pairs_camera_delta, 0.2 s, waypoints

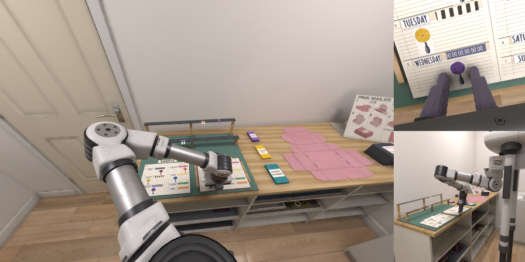R 87 266 640, -2 64 77, 100 -5 7, 29. Base. Camera 1477, 0 -78 -63

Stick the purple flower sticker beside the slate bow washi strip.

position x=+0 y=-1 z=-1 grip=-1 | base forward=+0 left=+0 turn_left=+0.0
